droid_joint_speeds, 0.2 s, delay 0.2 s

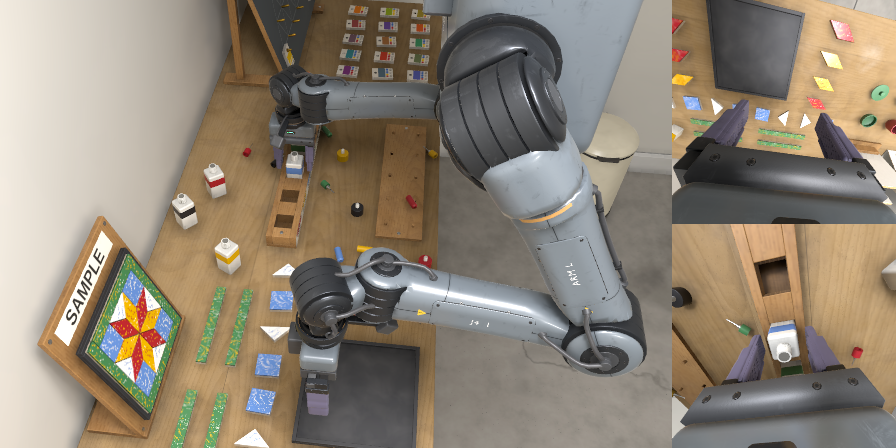R joints -8 -4 9 93 28 -84 53, 363 -318 66, 0 0 -100, 100 0 0, 58. L joints -36 7 -1 136 28 -100 -23, 220 290 209, 0 0 -100, 0 100 0, 94. Torso joints 696. Base. Camera 146 804 1119, 7 -67 -74, -99 -11 0

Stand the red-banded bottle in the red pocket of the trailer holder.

[0.13, 0.26, -0.29, 0.22, -0.16, -0.43, -0.19, 0.39, 0.01, 0.00, 0.00, 0.00, 0.00, -0.01, 0.00, 0.00, 0.000, 0.000, 0.000, 0.00]
